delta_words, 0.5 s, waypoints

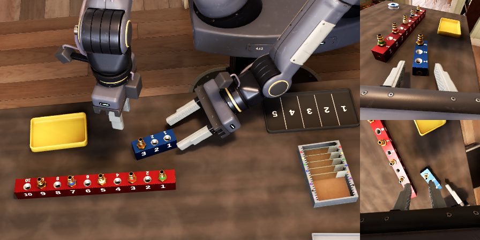R -141 913 655, 0 100 0, 23 0 97, 32. L -38 1039 698, -86 41 -32, -35 0 94, 56. Camera 1074, -3 82 57, 100 3 0

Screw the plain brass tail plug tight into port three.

R left 1 up 2 tipaway 0 L right 23 up 53 away 9 tipaway 0
